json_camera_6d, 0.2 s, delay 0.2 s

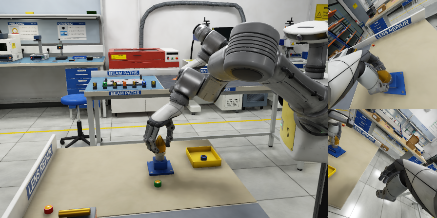R 106 -70 1210, 0 96 28, -100 2 -6, 30, tips 15 28 134, 25 74 135, 7 74 135, -11 75 131. L -13 118 939, 0 95 30, 82 -17 55, 41, tips 14 -22 134, 25 -79 136, 7 -79 136, -11 -80 131. Camera 1282, 0 -96 -28
{"right": {"position": [0.106, -0.070, 1.210], "rotation": [0.063, 0.279, -0.958, -0.998, 0.019, -0.060], "gripper": 0.030, "thumb": [0.015, 0.028, 0.134], "index": [0.025, 0.074, 0.135], "middle": [0.007, 0.074, 0.135], "ring": [-0.011, 0.075, 0.131]}, "left": {"position": [-0.013, 0.118, 0.939], "rotation": [-0.576, -0.244, 0.780, 0.817, -0.171, 0.550], "gripper": 0.041, "thumb": [0.014, -0.022, 0.134], "index": [0.025, -0.079, 0.136], "middle": [0.007, -0.079, 0.136], "ring": [-0.011, -0.080, 0.131]}}

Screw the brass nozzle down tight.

{"right": {"position": [0.106, -0.070, 1.211], "rotation": [0.063, 0.278, -0.958, -0.998, 0.019, -0.060], "gripper": 0.030, "thumb": [0.015, 0.028, 0.134], "index": [0.025, 0.074, 0.135], "middle": [0.007, 0.074, 0.135], "ring": [-0.011, 0.075, 0.131]}, "left": {"position": [-0.014, 0.117, 0.939], "rotation": [-0.991, -0.034, 0.129, 0.133, -0.277, 0.952], "gripper": 0.042, "thumb": [0.014, -0.022, 0.134], "index": [0.025, -0.079, 0.136], "middle": [0.006, -0.079, 0.136], "ring": [-0.011, -0.079, 0.131]}}
